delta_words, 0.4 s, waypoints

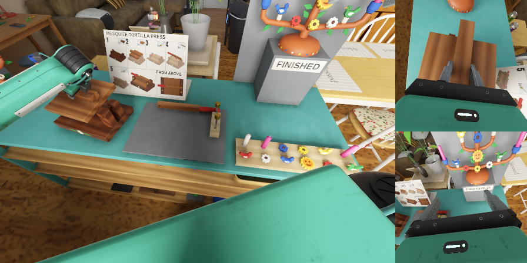R 337 83 403, -4 51 86, 100 5 2, 110. L -490 397 503, -60 75 29, 31 -12 94, 40. Base. Camera 559, 0 80 60, 100 0 0

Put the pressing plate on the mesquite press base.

R near 1 tipaway 0 L right 5 down 31 near 2 tipaway 0 close 10 B500500500
